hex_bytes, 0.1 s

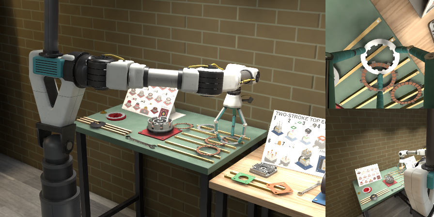R 294 804 1945, -3 100 -2, -30 -3 -95, 82, tips 0 -45 199, 42 24 199, -42 25 199. Camera 827, 0 32 95, 100 1 0

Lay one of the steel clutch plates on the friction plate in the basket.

80C7FD7E78008008009D0800800800800800800800800800
